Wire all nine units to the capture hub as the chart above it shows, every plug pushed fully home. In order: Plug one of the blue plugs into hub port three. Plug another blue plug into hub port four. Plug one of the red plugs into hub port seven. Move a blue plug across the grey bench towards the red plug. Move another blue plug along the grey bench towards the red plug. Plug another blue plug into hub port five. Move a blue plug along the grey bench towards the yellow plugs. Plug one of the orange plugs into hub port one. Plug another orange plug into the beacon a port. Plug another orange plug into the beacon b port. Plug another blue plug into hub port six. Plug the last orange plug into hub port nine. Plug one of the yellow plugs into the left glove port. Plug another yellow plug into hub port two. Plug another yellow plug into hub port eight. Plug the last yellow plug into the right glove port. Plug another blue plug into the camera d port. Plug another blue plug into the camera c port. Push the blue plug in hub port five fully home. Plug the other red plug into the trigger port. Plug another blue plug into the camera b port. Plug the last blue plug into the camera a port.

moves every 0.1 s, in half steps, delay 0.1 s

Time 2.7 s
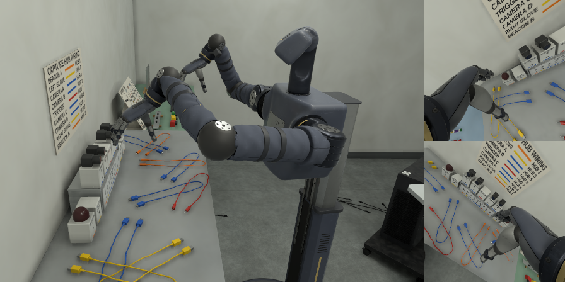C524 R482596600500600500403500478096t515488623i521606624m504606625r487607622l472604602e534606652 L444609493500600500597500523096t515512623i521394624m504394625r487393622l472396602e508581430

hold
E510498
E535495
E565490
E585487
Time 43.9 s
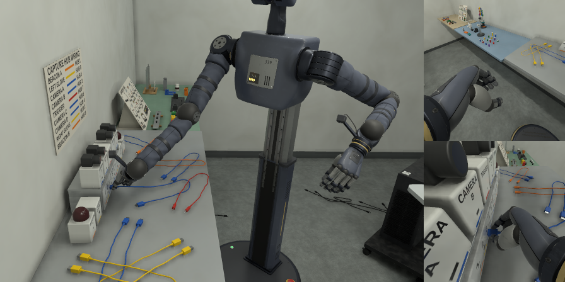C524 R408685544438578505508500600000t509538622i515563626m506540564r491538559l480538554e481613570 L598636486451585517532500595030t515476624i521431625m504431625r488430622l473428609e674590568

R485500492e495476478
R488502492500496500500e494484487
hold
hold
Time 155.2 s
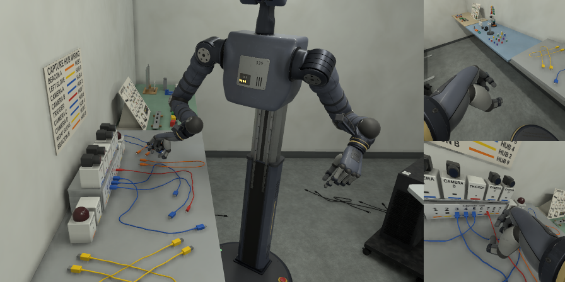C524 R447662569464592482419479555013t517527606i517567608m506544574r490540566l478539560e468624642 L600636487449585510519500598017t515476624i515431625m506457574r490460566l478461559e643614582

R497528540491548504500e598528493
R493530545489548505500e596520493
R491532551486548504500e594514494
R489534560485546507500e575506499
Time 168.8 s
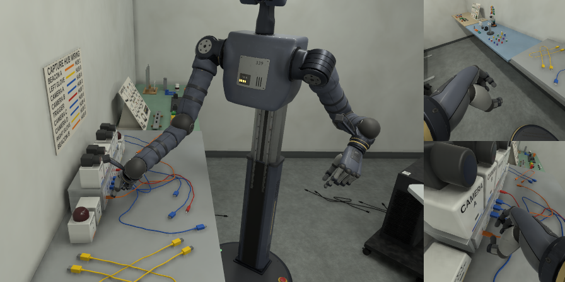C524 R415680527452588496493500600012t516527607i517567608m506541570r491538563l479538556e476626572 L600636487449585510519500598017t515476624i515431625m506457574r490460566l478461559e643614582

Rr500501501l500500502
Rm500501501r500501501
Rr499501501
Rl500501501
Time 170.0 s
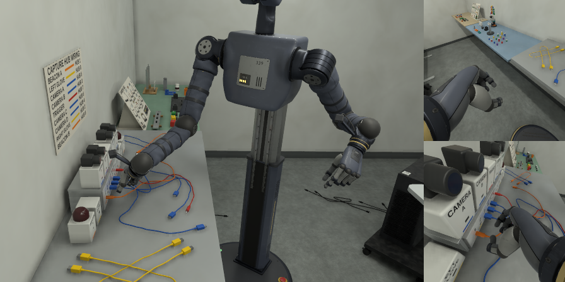C524 R419677527452588497493500600012t517528606i517566608m506543574r490540566l478539560e479628573 L600636487449585510519500598017t515476624i515431625m506457574r490460566l478461559e643614582

hold
hold
hold
hold
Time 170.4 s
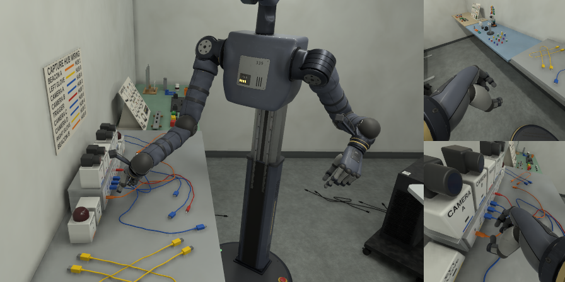C524 R419677527452588497493500600012t517528606i517566608m506543574r490540566l478539560e479628573 L600636487449585510519500598017t515476624i515431625m506457574r490460566l478461559e643614582

hold
R506492526496500502500t500499500i500501500
R510484556493500503500e509532570
R503488586488500504500e510538600
R494496606484498506500e516534619
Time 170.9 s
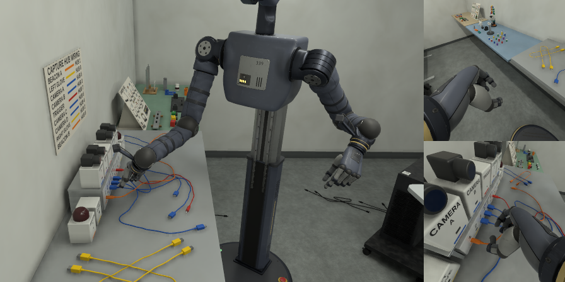C524 R420675535451587493493504600013t517527606i517567608m506543574r490540566l478539560e480632581 L600636486449585510519500598017t515476624i515431625m506457574r490460566l478461559e643614582

R489502617484498506500e521526627
R489504620485498507500e523514627
R492506619488500506500e526504623
R495508619490500503500e537496611
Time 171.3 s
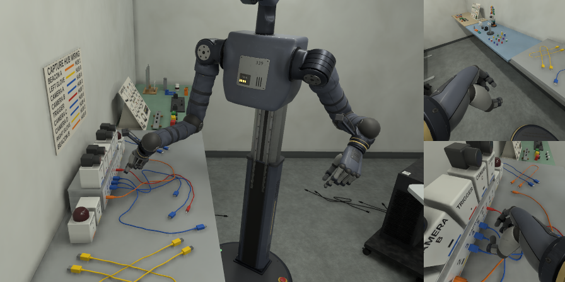C524 R418675561448583482491516598013t517527606i517567608m506544574r490540566l478539560e484637609 L600636487449585510519500598017t515476624i515431625m506457574r490460566l478461559e643614582

R498510618493498503500e553492598
R505510618497498505500
R512512618501500506500
R516512616505500503500e540466592
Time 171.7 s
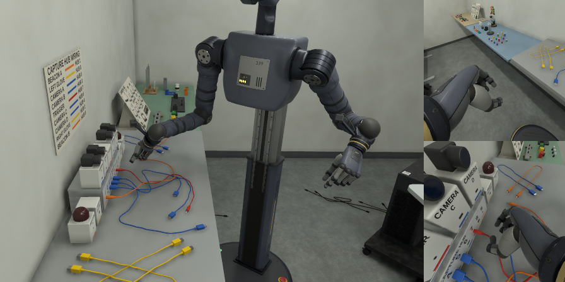C524 R417677587446581477489520597013t517527606i517567608m506544574r490540566l478539560e494635632 L600636487449585510519500598017t515476624i515431625m506457574r490460566l478461559e643614582

R524514612510500502500e539460586
R530516610515498503500e541456578
R539518601518498503500e543458564
R544520587520498502500e539464549
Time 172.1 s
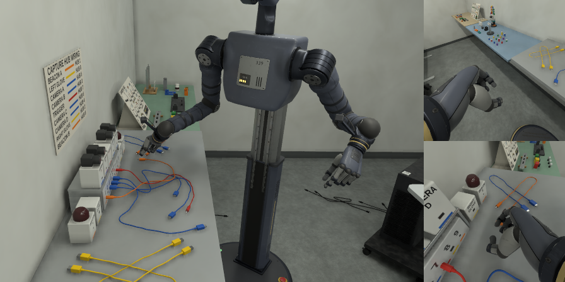C524 R423680612444581484488511599013t517527606i517567608m506544574r490540566l478539560e503626652 L600636487449585510519500598017t515476624i515431625m506457574r490460566l478461559e643614582

R537530565517500500500e528476530
R525534544513500499500
R511522522
hold
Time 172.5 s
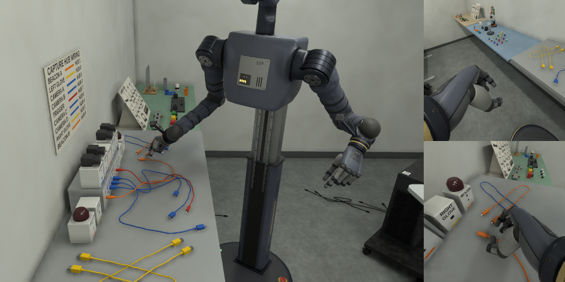C524 R430687626444582492487500599013t517527606i517567608m506544574r490540566l478539560e510621659 L600636487449585510519500598017t515476624i515431625m506457574r490460566l478461559e643614582

hold
hold
hold
hold
R483506496500502500500
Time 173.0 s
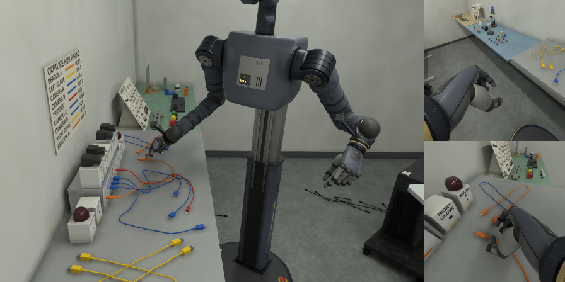C524 R430687626444582493487500599013t517527606i517567608m506544574r490540566l478539560e510621659 L600636487449585510519500598017t515476624i515431625m506457574r490460566l478461559e643614582

R466514493e487522474
R460520491500502500500e492528463
R467526491500504500500e488526465
R482528495
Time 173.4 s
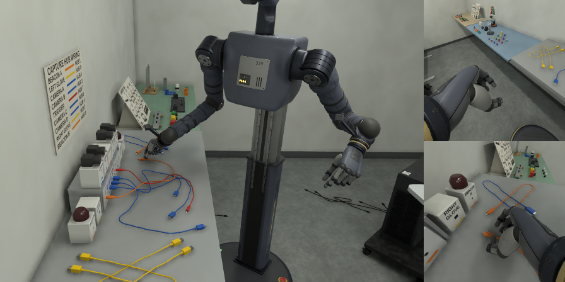C524 R423690624444582494489500599013t517527606i517567608m506544574r490540566l478539560e508625655 L600636487449585510519500598017t515476624i515431625m506457574r490460566l478461559e643614582

R491526499
R497520500
R498514499
R500510500
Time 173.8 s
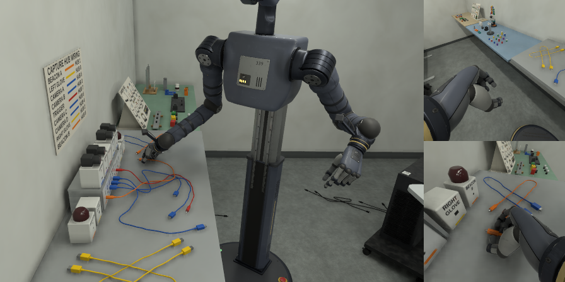C524 R421696624444582494490500599013t517527606i517567608m506544574r490540566l478539560e506627651 L600636487449585510519500598017t515476624i515431625m506457574r490460566l478461559e643615582

R500506500
hold
hold
hold
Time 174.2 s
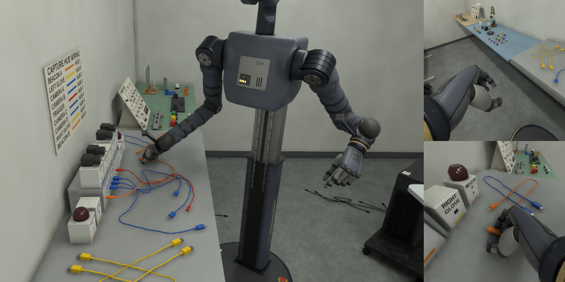C524 R421696624444582494490500599013t517527606i517567608m506544574r490540566l479539560e506628650 L600636487449585510519500598017t515476624i515431625m506457574r490460566l478461559e643615582

Rl501500500
Ri500499500
Rr500499501
Rl500499500
Rt500505500i500495500
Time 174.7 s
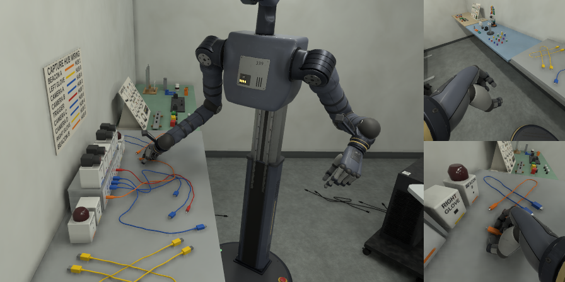C524 R421696624444583494490500599013t517527606i517567608m506544574r490540566l479539560e506628650 L600636487449585510519500598017t515476624i515431625m506457574r490460566l478461559e643615582

R500504500
Ri500495500r500501500
Ri501495500l500501500
R500504500t500501500i501495500
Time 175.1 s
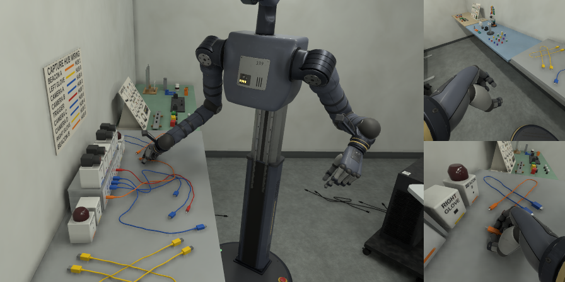C524 R421697624444582494490500599006t517532606i518562608m506544574r490540566l479539560e506628650 L600636487449585510519500598017t515476624i515431625m506457574r490460566l478461559e643615582

Rt500502500i501495500
Rt500503500i500499500
Rt501507496i501492495m500500499r500500499l500500499
Rt502516491i503484490m500500497r500500497l500500497
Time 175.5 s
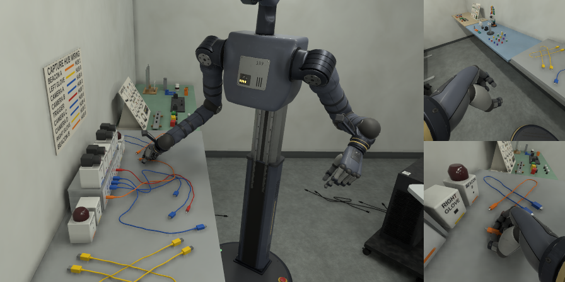C524 R421697624444583494490500599003t517533607i518559609m506544574r490540566l479539560e506628650 L600636487449585510519500598017t515476624i515431625m506457574r490460566l478461559e643615582

Rt503522485i505478484
Rm500500497r500500497l501500497
Rt503522487m500500497r500500497l501501498
R500504497501500496500m500500497l501501498
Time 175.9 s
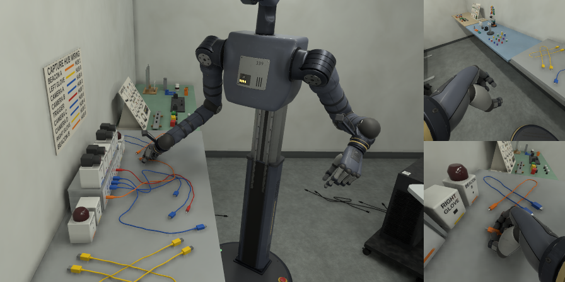C524 R421697624444583494490500599000t518535605i519557607m506544570r490540563l479540557e506628650 L600636487449585510519500598017t515476624i515431625m506457574r490460566l478461559e643615582

R500502497501500488500m500500497r500500497l500500498
R501502498499502487500m500500497r500500497l500500498
hold
Rm500500497r500501497l500501498
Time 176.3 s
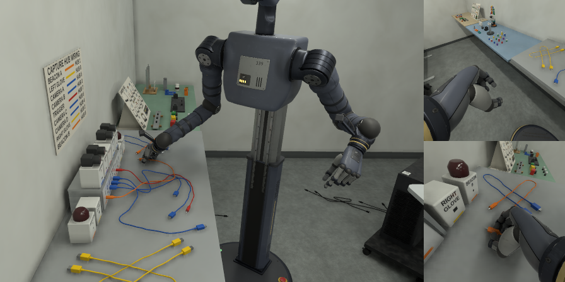C524 R421697624450586495490500600000t518535606i519557607m507544566r490540560l479540554e504628650 L600636487449585510519500598017t515476624i515431625m506457574r490460566l478461559e643615582

hold
R500502500
Rm499497499r500497501l502497502
hold
Rm499497500
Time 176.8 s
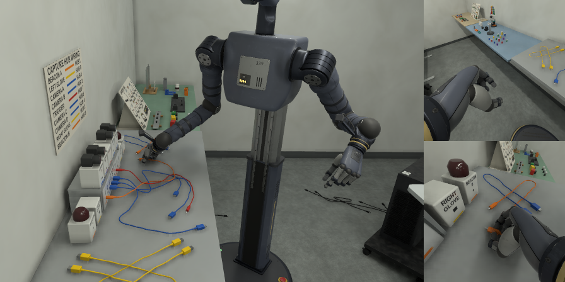C524 R421697624450586495490500600000t518535606i519557607m506543564r490540558l479540553e504628650 L600636487449585510519500598017t515476624i515431625m506457574r490460566l478461559e643615582

hold
hold
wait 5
R500498500
R500494500
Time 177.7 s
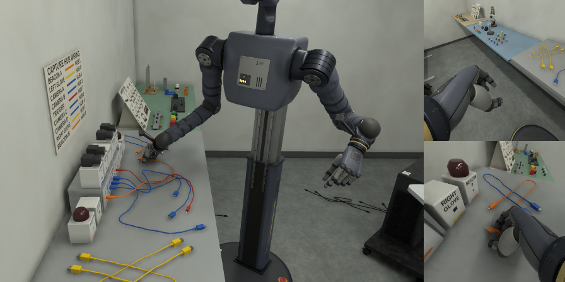C524 R422697624450586495490500600000t518535606i519557608m505540564r490538560l480538554e504628650 L600636487449585510519500598017t515476624i515431625m506457574r490460566l478461559e643615582

R500486500
R500478500
R504466498e501490513
R510456492497500498500e505488518
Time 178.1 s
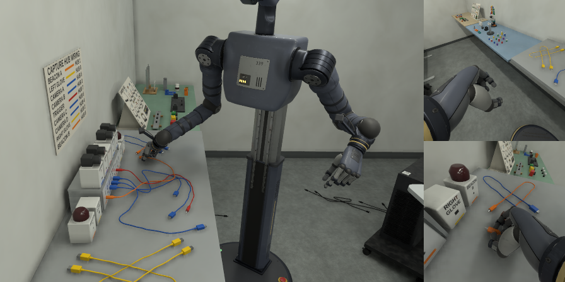C524 R422693624450586495490500600000t518535606i519557608m505540564r490538560l480538554e505627650 L600636487449585510519500598017t515476624i515431625m506457574r490460566l478461559e643615582

R518448478490502493500e511492512
R524444463482504490500
R523450443481506489500
R521462425484508491500
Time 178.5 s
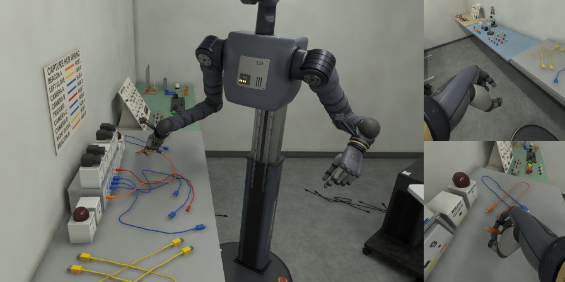C524 R426681617455588488493510599000t518535606i519557608m505540564r490538560l480538554e507626653 L600636487449585510519500598017t515476624i515431625m506457574r490460566l478461559e643614582

R513476412491512496500e483536437
R505488406497514498500e474538423
R499498404503514500500e470536410
R497504407504514501500e468532407
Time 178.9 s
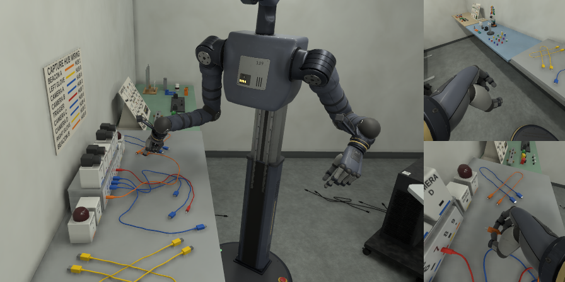C524 R429677597456589487502516599000t518535606i519557608m505540564r490538560l480538554e504633640 L600636487449585510519500598017t515476624i515431625m506457574r490460566l478461559e643614582

R493508417506512502500e469524412
R491508430508510503500e474514423
R494504459
R499502487
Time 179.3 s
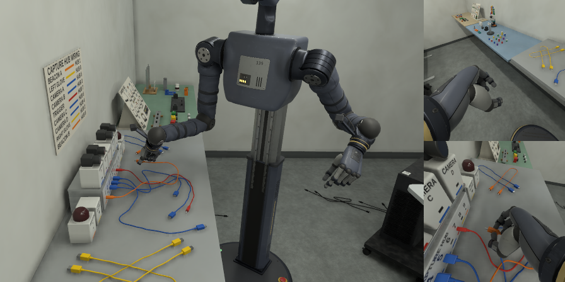C524 R427678581454589495510511599000t518535606i519557608m505540564r490538560l480538554e498638620 L600636487449585510519500598017t515476624i515431625m506457574r490460566l478461559e643614582

hold
hold
hold
B501500501
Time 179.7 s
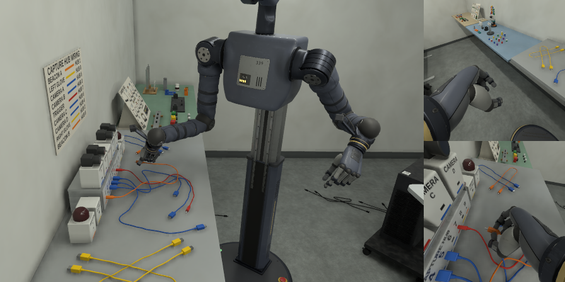C524 R428678580454589495510511599000t518535606i519557608m505540564r490538560l480538554e497638618 L600636487449585510519500598017t515476624i515431625m506457574r490460566l478461559e643614582

B508500510
B520500526
B532501543
R496502489 L497504490 B541502556
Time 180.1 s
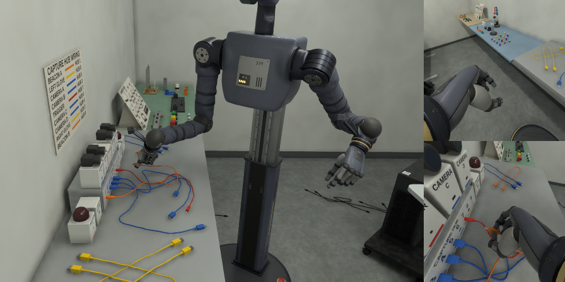C524 R426678570454588492505512599000t518535606i519557608m505540564r490538560l480538554e494638613 L603635485448585507514500599017t515476624i515431625m506457574r490460566l478461559e641614581

B547503562
L501502496 B548503562
B544502556
B536502545
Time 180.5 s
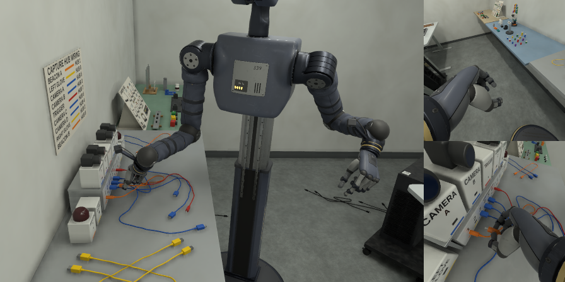C524 R422679525457589484486511598000t518535606i519557608m505540564r490538560l480538554e482638583 L612636476448585498495500600017t515476624i515431625m506457574r490460566l478461559e633614579

B525501531
B511500512
R499498508 L499498506
R500498510
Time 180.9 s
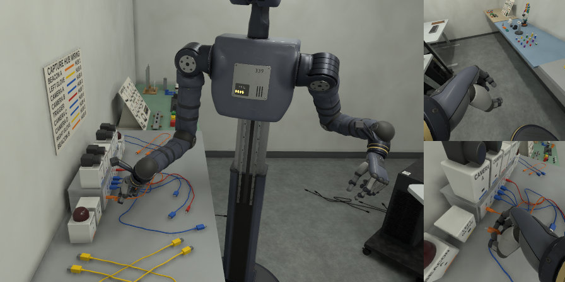C524 R424679507458589481479511597000t518535606i519557608m505540564r490538560l480538554e478638566 L617636472448585494488499599017t515476624i515431625m506457574r490460566l478461559e628614577

hold
hold
hold
hold
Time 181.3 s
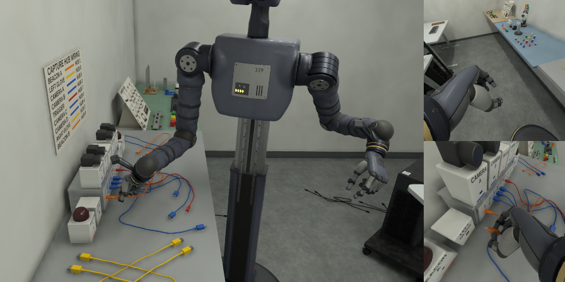C524 R424678509458589481479511597000t518535606i519557608m505540564r490538560l480538554e478638567 L617636473448585494488500599017t515476624i515431625m506457574r490460566l478461559e628614577

hold
L500498503
hold
hold
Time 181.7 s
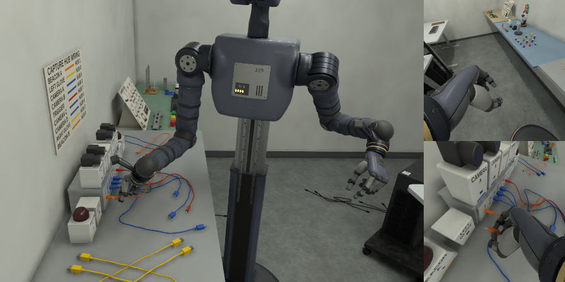C524 R424678509458589481479511597000t518535606i519557608m505540564r490538560l480538554e478638567 L617636473448585494488500599017t515476624i515431625m506457574r490460566l478461559e628614577

hold
hold
R499500496
R503508468504506502500
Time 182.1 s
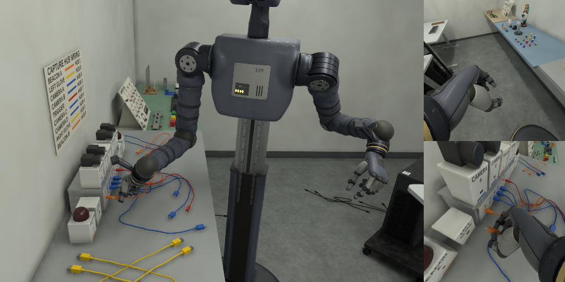C524 R424678509458589481479511597000t518535606i519557608m505540564r490538560l480538554e478638567 L617636473448585494488500599017t515476624i515431625m506457574r490460566l478461559e628614577

R506514438509510506500
R504520415512512509500 L500502497
R498526407512514509500
R491528414509510506500
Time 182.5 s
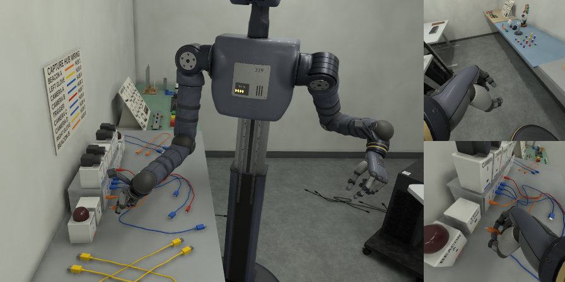C524 R424682494452587490487504599000t518535606i519557608m505540564r490538560l480538554e478638551 L617636473448585494488500599017t515476624i515431625m506457574r490460566l478461559e628614577

R483528430504506502500e477476415
R476526455
R472522473500500500500
R483512488
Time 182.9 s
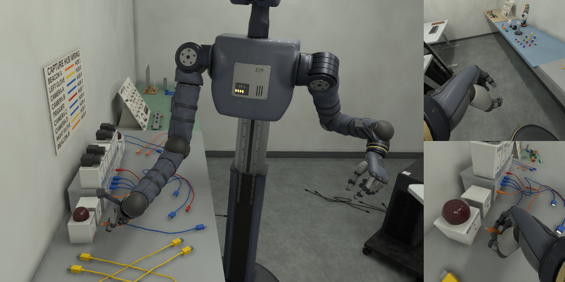C524 R420688481450587496491500600000t518535606i519557608m505540564r490538560l480538554e474634531 L617636473448585494488500599017t515476624i515431625m506457574r490460566l478461559e628614577

hold
hold
hold
hold
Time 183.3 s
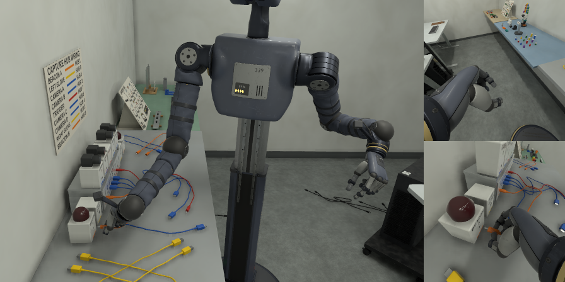C524 R419689480450587495491500600000t518535606i519557608m505540564r490538560l480538554e473633529 L617636473448585494488500599017t515476624i515431625m506457574r490460566l478461559e628614577

hold
hold
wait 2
R500500500
hold
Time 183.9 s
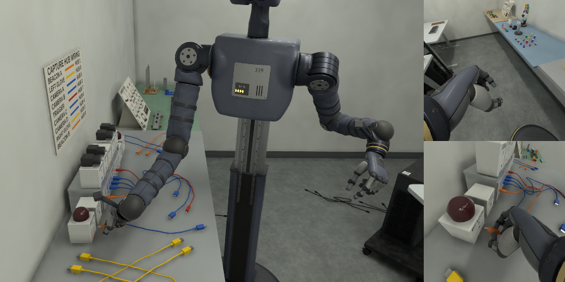C524 R419689480450587495491500600000t518535606i519557608m505540564r490538560l480538554e473633529 L617636473448585494488500599017t515476624i515431625m506457574r490460566l478461559e628614577

hold
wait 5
R494502499
R492504499500498497500
R489504498500496497500
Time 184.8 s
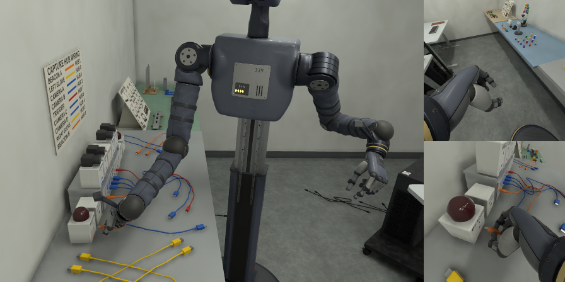C524 R418689480450587495490500600000t518535606i519557608m505540564r490538560l480538554e472632528 L617636473448585494488500599017t515476624i515431625m506457574r490460566l478461559e628614577

R489504498500496497500
R492502499
R493500498
R492500499
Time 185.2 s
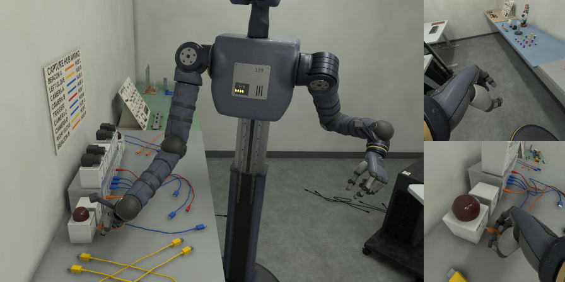C524 R416690480452588494488500599000t518535606i519557608m505540564r490538560l480538554e471632528 L617636473448585494488500599017t515476624i515431625m506457574r490460566l478461559e628614577

R492500499
R490500500
R490498500
hold
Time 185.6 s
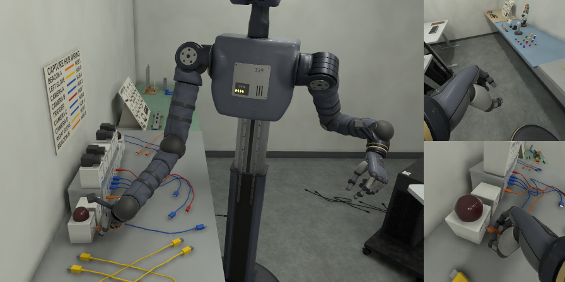C524 R414690480452588495488500599000t517536606i518557608m505540564r490538560l480538554e470632527 L617636473448585494488500599017t515476624i515431625m506457574r490460566l478461559e628614577

R493498498
hold
hold
R492496496
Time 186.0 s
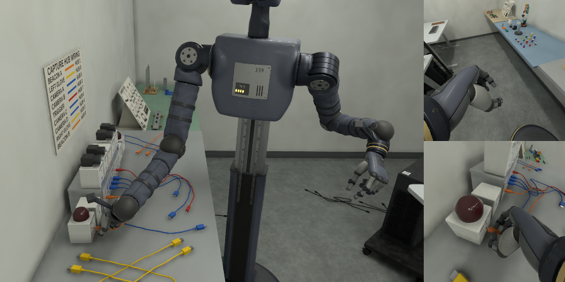C524 R414690480452588495488500599000t517536606i518557608m505540564r490538560l480538554e470632527 L617636473448585494488500599017t515476624i515431625m506457574r490460566l478461559e628614577

R490494497498502501500
R488494497
R486494495500502500500
R485494494501504502500
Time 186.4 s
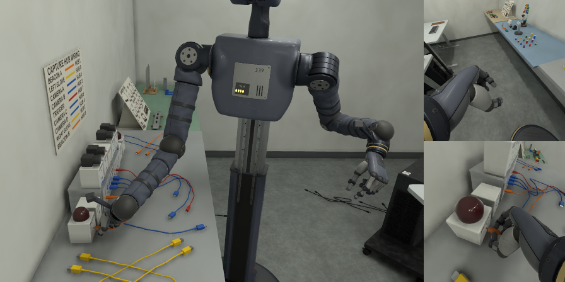C524 R414690479452588495489500599000t517536606i518557608m505540564r490538560l480538554e470632527 L617636473448585494488500599017t515476624i515431625m506457574r490460566l478461559e628614577

R482496493500504503500
R480496493498502501500
R480496493
hold
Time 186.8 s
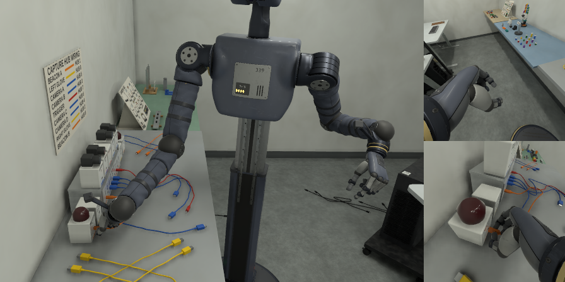C524 R413690479452588496492500600000t516536606i518558608m505540564r490538560l480538554e469630525 L617636473448585494488500599017t515476624i515431625m506457574r490460566l478461559e628614577

hold
R492498496498496501500t502511494i502488493l499500500
R497498500498494501500t500500499i500499500l500500501
R500498500500494500500t500498500i500501500l501500500
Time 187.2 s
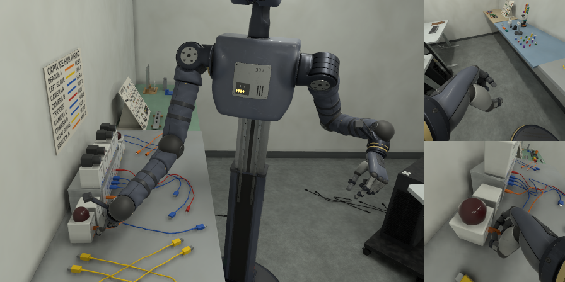C524 R412690479452588495491500600000t516536606i518558608m505540564r490538559l479538554e469631526 L617636473448585494488500599017t515476624i515431625m506457574r490460566l478461559e628614577

Rt500497501i500502500l501500500
R500492500t500496500i500503499
R504484499t500493501i499507499m500501503r500500502l500500501
R514472502t500495501m501501505l500500502
